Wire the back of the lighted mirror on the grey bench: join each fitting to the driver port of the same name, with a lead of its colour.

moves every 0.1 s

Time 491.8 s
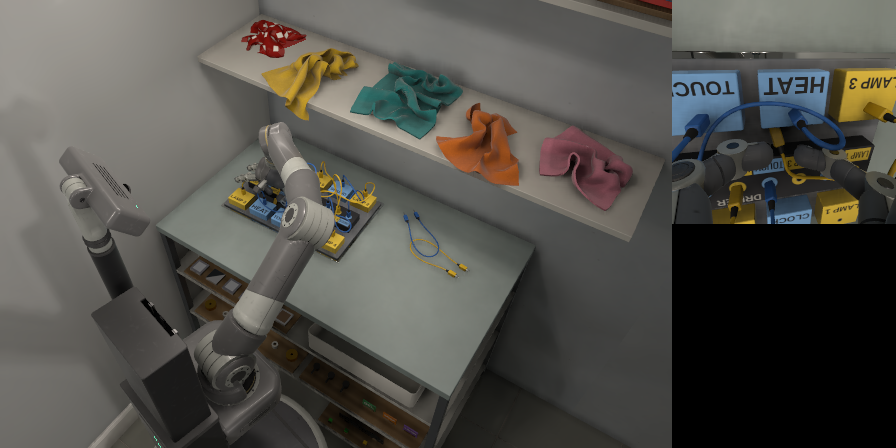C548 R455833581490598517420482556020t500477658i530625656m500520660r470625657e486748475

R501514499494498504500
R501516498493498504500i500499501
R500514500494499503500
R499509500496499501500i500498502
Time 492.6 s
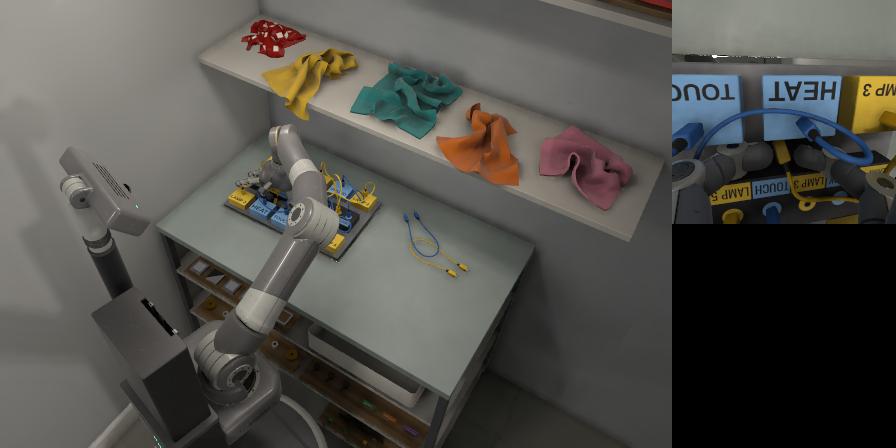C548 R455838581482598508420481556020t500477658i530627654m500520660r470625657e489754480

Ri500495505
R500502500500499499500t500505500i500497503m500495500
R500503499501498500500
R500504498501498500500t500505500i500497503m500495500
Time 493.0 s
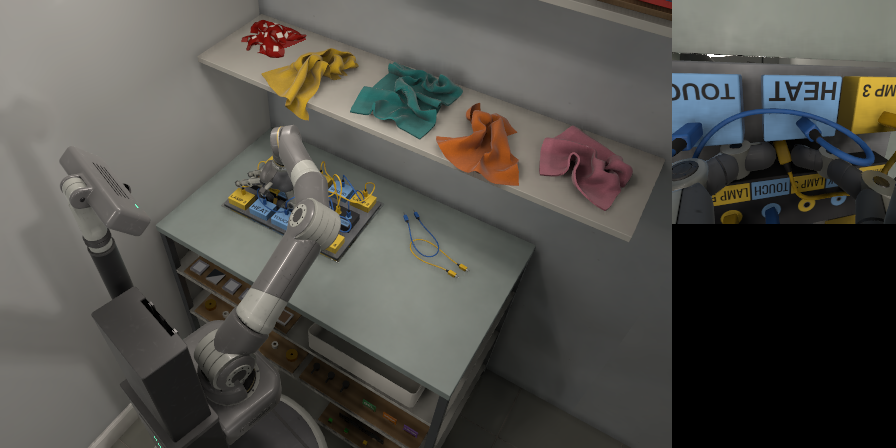C548 R455839581480598508419479555013t500480659i530628654m500517660r470625657e490755480

Rt500500499m500499499
Rt500504497i500495504m500491496r500498502
Rt500510494i500492507m500483491r500495505
Rt500514492m500478487r500492507
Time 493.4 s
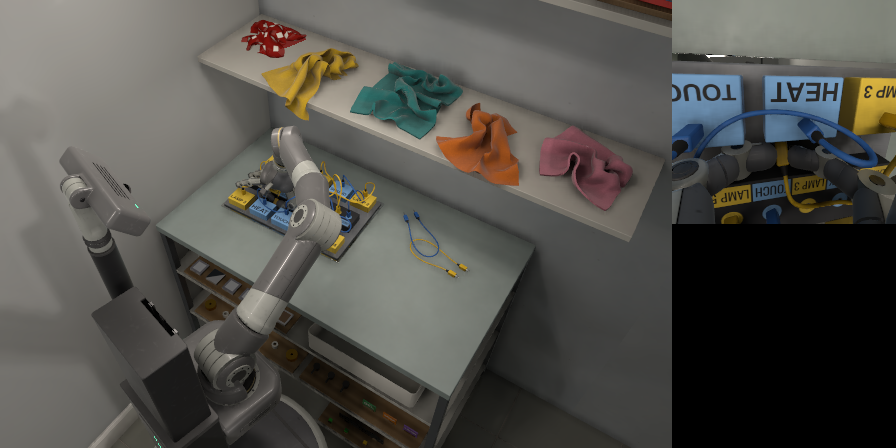C548 R455839581480598508419479555007t500482657i530626656m500512658r470622660e490755480

Rt500514492i500493506m500480488r500492507
Rt500514493i500493506r500492506
Ri500493506r500492506
Ri500493506r500493505
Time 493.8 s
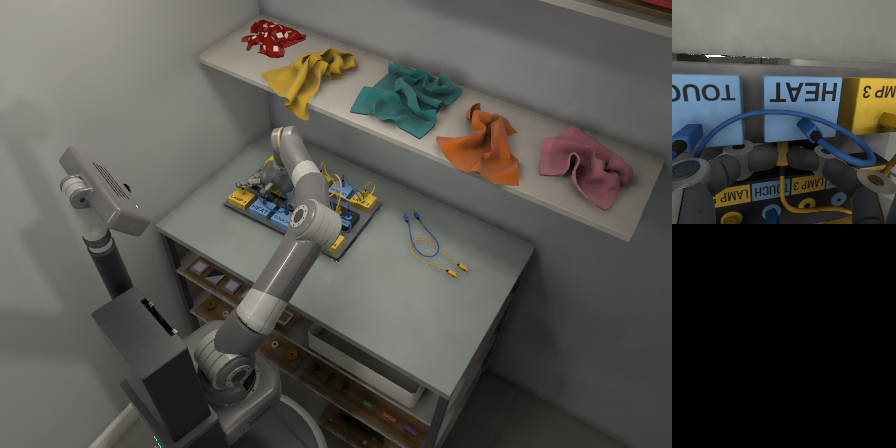C548 R455839581480598508419478555006t500483658i530624657m500512658r470614666e490755480

Rt500514492i500493506m500480488r500492505
Ri500492506r500494504
Rr500494504
Ri500492506r500492505
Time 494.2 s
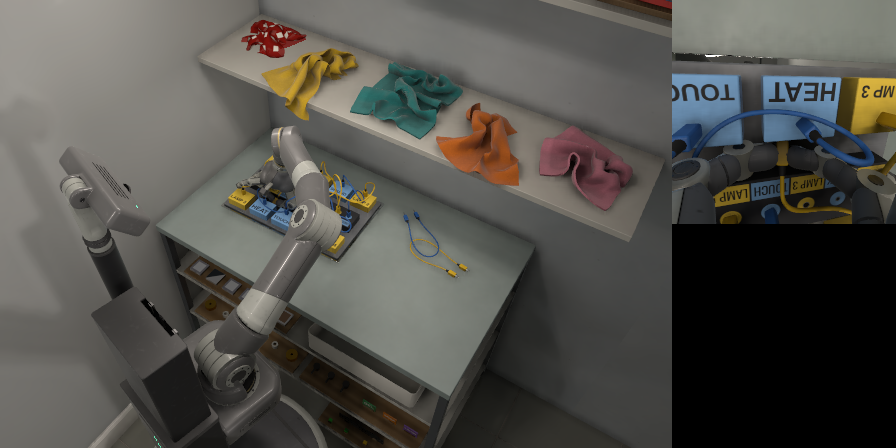C548 R455839581479597509419478555006t500483658i530621659m500512658r470612668e491755480

hold
Ri500492506r500493504
Ri500507494r500511492
Ri500508493r500512491
Rr500512490
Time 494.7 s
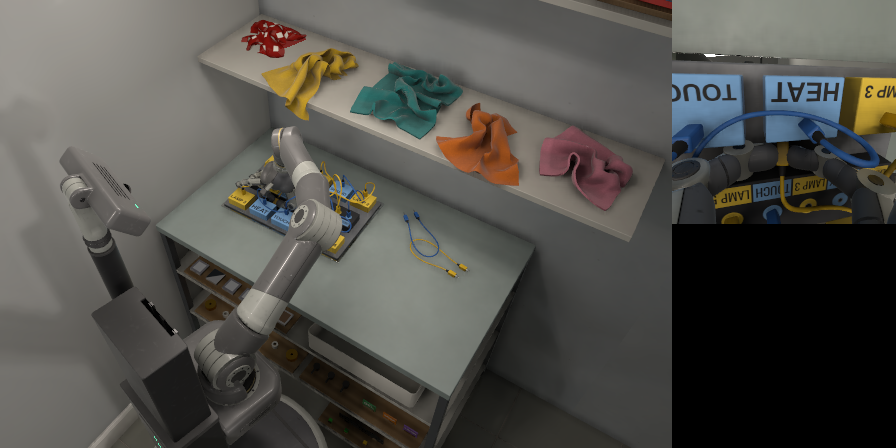C548 R455839581480598509419478555006t500483657i530627654m500512658r470620661e491755480

Rr500510491
R499501500500500499500r500504496
Ri500499501r500503497
hold
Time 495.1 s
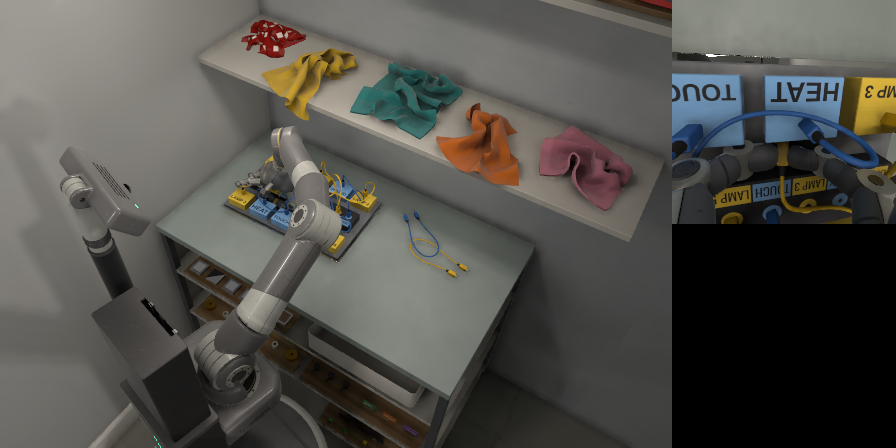C548 R455839581480598509419479555006t500483657i530628654m500512658r470622659e490755480

hold
hold
hold
R500497500501500499500
R500493500503500498500
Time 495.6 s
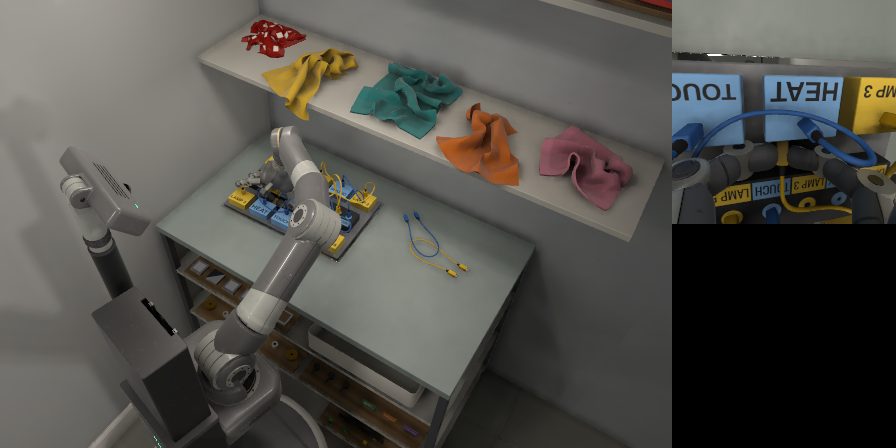C548 R455838581481598509419479555006t500483657i530627654m500512658r470621660e490755479

R500487502505501496500e497490491
R501483504507504494500e494486489
R502483508510509491500
R501486512513513488500
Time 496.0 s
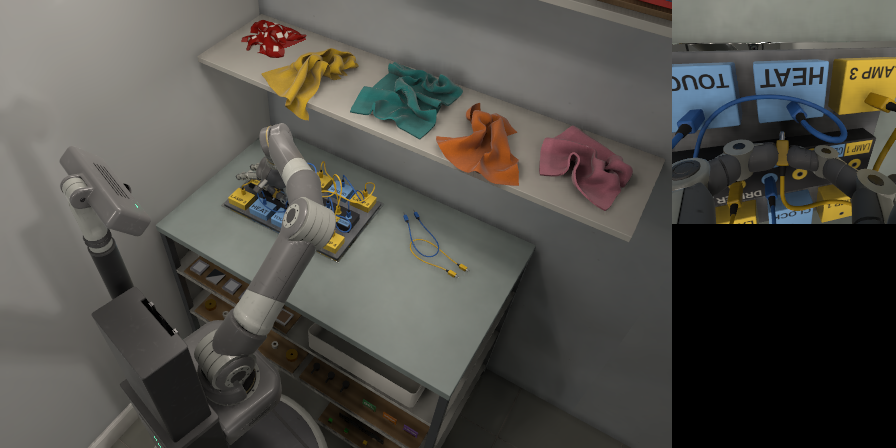C548 R456832584494597523422481560006t500483657i530627654m500512658r470621660e487748475

R500490515514518485500
R501493517514523483500
R500494516512527484500
R501494514509529486500e460495519
